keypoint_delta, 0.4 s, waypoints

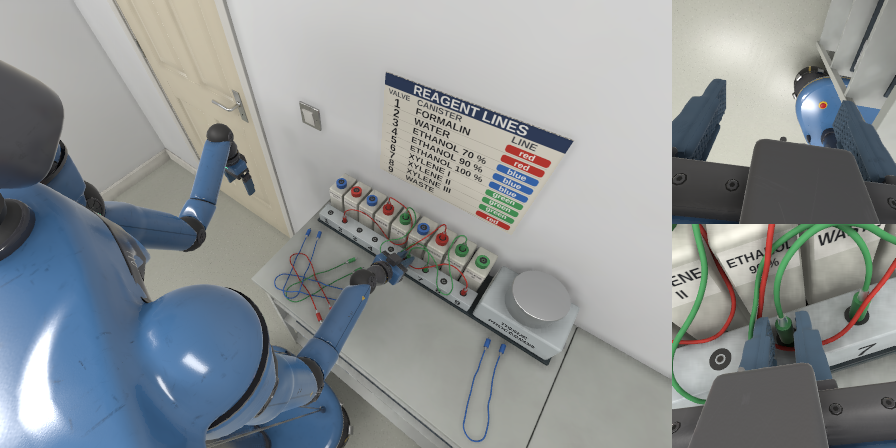R 169 988 542, 66 47 59, 66 1 -75, 21. L -397 904 816, 0 100 0, 78 0 -62, 94. Base. Camera 1065, -5 82 57, 100 6 0

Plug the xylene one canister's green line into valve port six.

R500498500500500499500500499 L500500500 B500500500
